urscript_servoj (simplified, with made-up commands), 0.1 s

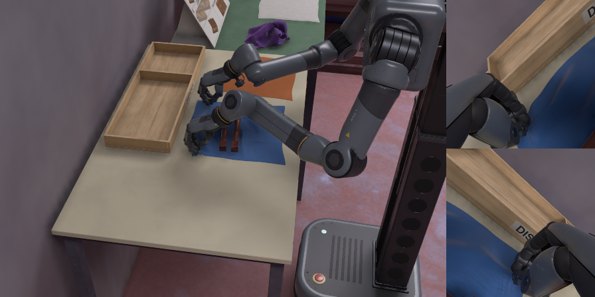R joints 17 14 -39 89 -11 -64 48, 599 -79 18, 9 -5 -99, 100 1 9, 0, tips 17 45 120, 24 55 123, 6 56 123, -13 55 121. L joints 11 26 -36 99 -5 -62 46, 577 161 18, 9 6 -99, -100 0 -9, 0, tips 16 -46 120, 24 -54 123, 6 -55 123, -13 -52 121. Torso joints 745. Base. Camera 227 1426 1120, 16 -75 -65, -98 -21 0
right: servoj([0.2946, 0.2430, -0.6772, 1.5516, -0.1880, -1.1120, 0.8295])
right: rq_move(255)
right: set_thumb([0.017, 0.045, 0.120])
right: set_index([0.024, 0.055, 0.123])
right: set_middle([0.006, 0.056, 0.123])
right: set_ring([-0.013, 0.055, 0.121])
left: servoj([0.1835, 0.4506, -0.6282, 1.7262, -0.0819, -1.0832, 0.8064])
left: rq_move(255)
left: set_thumb([0.016, -0.046, 0.120])
left: set_index([0.024, -0.054, 0.123])
left: set_middle([0.006, -0.055, 0.123])
left: set_ring([-0.013, -0.052, 0.121])
set_torso([0.745])
set_base([0.000, 0.000, 0.0000])

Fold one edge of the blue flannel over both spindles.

right: servoj([0.2845, 0.2484, -0.6731, 1.5962, -0.1905, -1.1378, 0.8214])
right: set_thumb([0.018, 0.051, 0.118])
right: set_index([0.024, 0.050, 0.122])
right: set_middle([0.006, 0.054, 0.123])
right: set_ring([-0.013, 0.053, 0.121])
left: servoj([0.1802, 0.4556, -0.6228, 1.7586, -0.0832, -1.1055, 0.8016])
left: rq_move(254)
left: set_thumb([0.018, -0.051, 0.118])
left: set_index([0.024, -0.049, 0.121])
left: set_middle([0.006, -0.054, 0.123])
left: set_ring([-0.013, -0.053, 0.121])
